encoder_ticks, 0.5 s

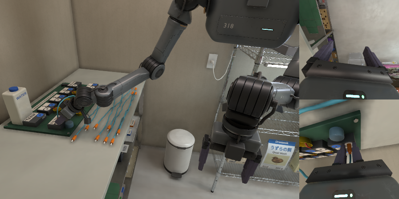R joints -1 19 26 71 32 -51 30, 348 -724 60, 7 -68 -73, 99 12 -1, 21. L joints 32 -14 -32 74 20 -110 15, 534 -31 226, 0 0 -100, 0 100 0, 94. Torso joints 616. Base. Camera 905 -124 590, -84 -25 -48, -32 95 6
2036,2265,2340,2860,2410,1464,2388,21,2417,1893,1682,2892,2278,801,2218,94,616,0,0,2048

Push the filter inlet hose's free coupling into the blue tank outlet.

1944,2258,2332,3013,2444,1361,2320,21,2415,1892,1682,2893,2278,801,2218,94,616,0,0,2048
